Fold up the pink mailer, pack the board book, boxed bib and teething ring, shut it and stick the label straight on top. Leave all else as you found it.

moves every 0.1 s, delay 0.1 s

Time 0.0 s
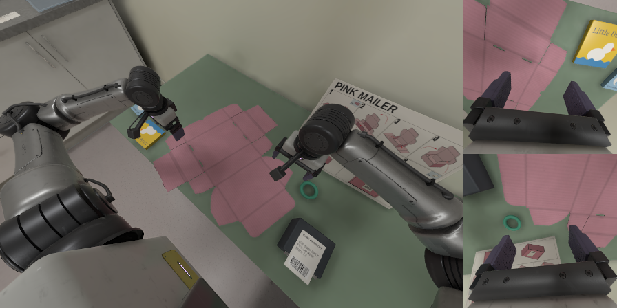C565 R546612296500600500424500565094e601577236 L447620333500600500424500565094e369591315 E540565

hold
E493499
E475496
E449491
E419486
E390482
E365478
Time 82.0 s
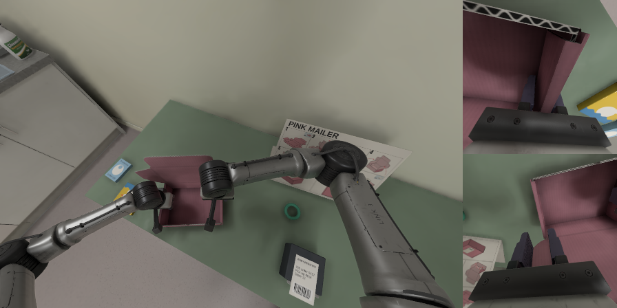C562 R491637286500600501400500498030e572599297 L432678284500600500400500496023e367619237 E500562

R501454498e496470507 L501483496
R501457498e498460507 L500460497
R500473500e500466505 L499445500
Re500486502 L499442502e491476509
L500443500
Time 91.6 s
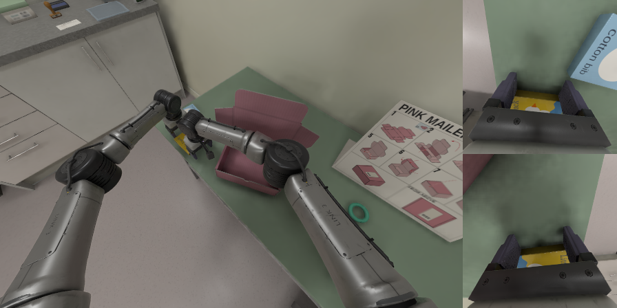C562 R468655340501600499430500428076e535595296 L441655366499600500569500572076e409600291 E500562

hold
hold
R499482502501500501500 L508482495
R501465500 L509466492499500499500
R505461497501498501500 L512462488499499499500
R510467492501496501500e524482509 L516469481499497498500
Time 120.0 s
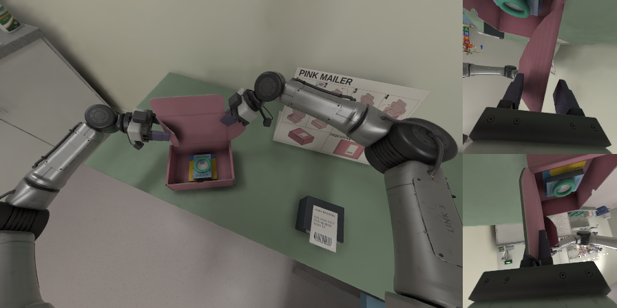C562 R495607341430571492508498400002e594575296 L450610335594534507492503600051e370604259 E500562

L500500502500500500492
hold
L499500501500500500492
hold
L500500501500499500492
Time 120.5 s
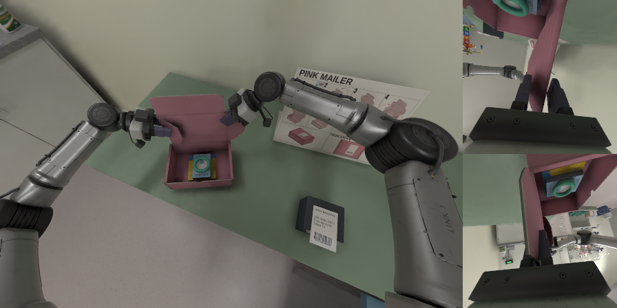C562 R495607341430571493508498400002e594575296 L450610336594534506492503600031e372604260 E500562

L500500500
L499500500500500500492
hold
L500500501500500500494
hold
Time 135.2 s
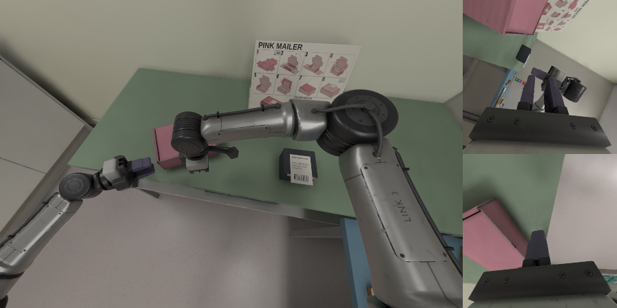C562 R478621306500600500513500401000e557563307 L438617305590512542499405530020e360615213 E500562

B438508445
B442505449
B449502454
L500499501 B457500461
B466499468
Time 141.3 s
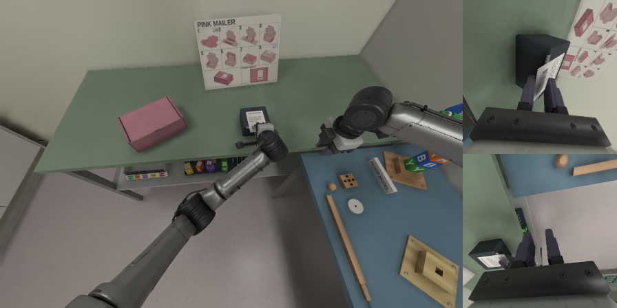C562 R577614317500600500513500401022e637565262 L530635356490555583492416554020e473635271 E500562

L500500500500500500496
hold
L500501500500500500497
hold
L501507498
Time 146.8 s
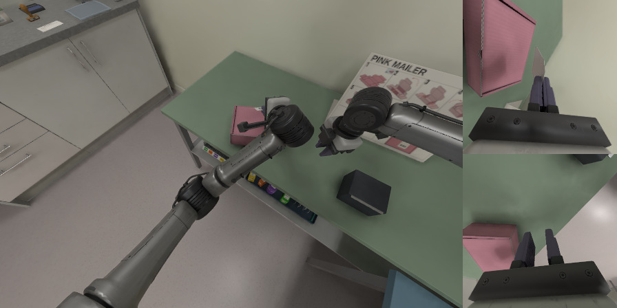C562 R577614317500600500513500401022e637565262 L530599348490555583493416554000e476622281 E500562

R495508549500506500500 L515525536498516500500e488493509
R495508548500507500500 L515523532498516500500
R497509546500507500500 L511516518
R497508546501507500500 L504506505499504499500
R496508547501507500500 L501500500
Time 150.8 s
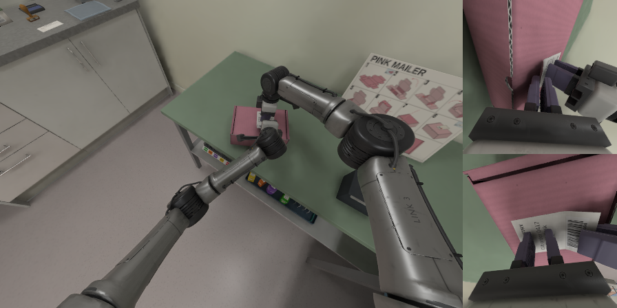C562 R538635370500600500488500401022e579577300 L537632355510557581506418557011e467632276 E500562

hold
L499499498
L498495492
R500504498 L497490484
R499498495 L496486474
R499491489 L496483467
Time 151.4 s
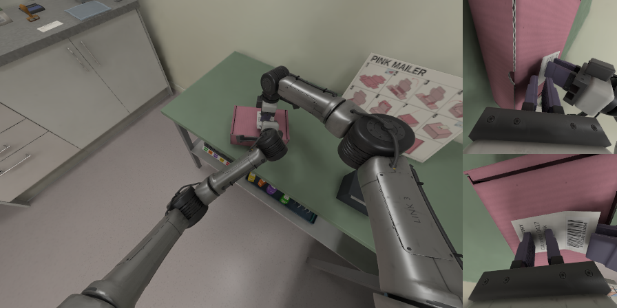C562 R538635370500600501488501401022e579577300 L536630352510557581506418557011e466633275 E500562

R497489476 L496481462
R497494466 L496482463
R498504471 L498489476
R498510483 L499497491
R498511493
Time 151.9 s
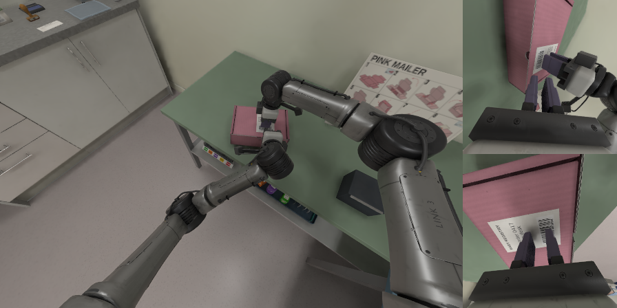C562 R537633359500600500488500401022e590574298 L534621335510557581506418557011e465637272 E500562

R499509499
R501506500
hold
hold
R504483499499500500540e505487498 L494493497500500500540
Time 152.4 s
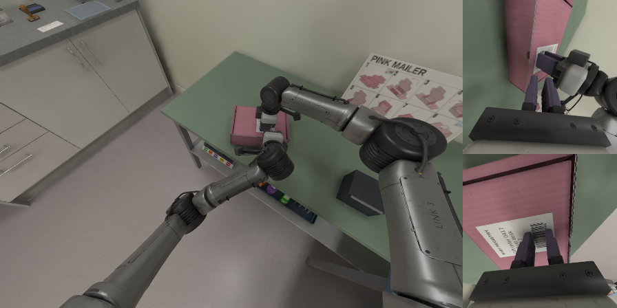C562 R536635357500600500488500401022e591576297 L534621335510557581506418557011e465638272 E500562

R511461498499500500540e510476497 L489486494500500500540e498500502
R526454498500500500540e522475491 L488483494500500500540e494497504
R540462496500500500540e531480486 L489484495500500500540
R548469495500500500540 L488485495500500500540
R545472494500500500540 L487485494500499500540
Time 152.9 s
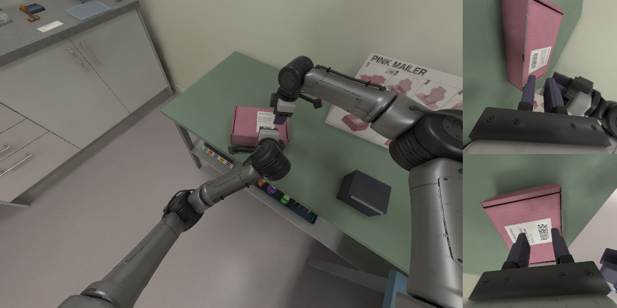C562 R549618355500600500488500401045e600566294 L529614332510557581506418557023e463637273 E500562

R528483496500500500540 L487484494500499500540
R509494499499499500536 L488485495500500501540
L492491497500500501540
R499500501500500500500 L497497499500500500539
hold
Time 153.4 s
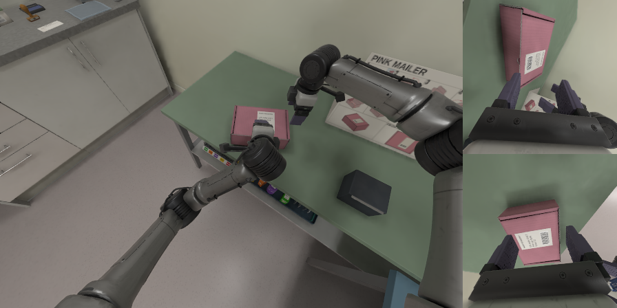C562 R559612354500600500489500401090e608563289 L524607330509557581506418557068e461635275 E500562

hold
L500500500
R499500500
hold
hold
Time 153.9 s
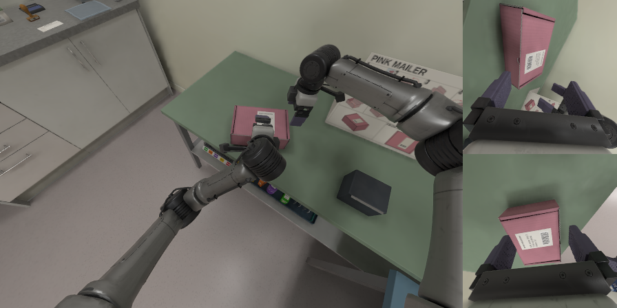C562 R559612354500600500489500401094e608563289 L524607330510557581506418557094e461635275 E500562

hold
hold
hold
hold
hold
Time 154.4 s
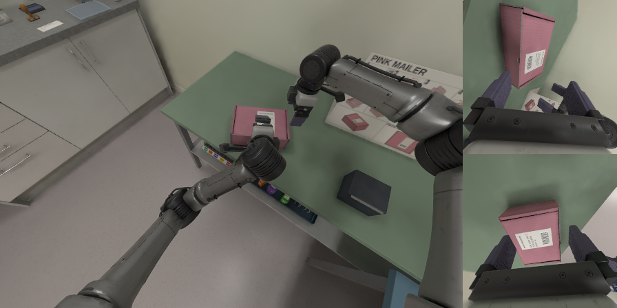C562 R559612354500600500489500401094e608563289 L524607330510557581506418557094e461635275 E500562

hold
hold
hold
hold
hold
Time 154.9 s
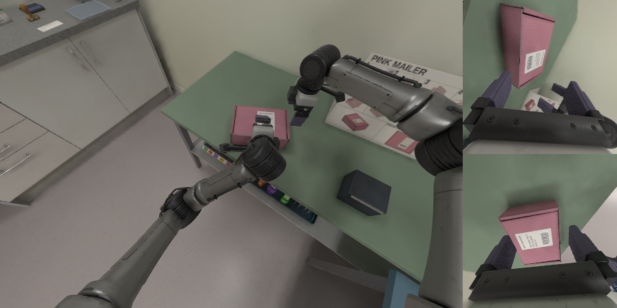C562 R559612354500600500489500401094e608563289 L524607330510557581506418557094e461635275 E500562

done
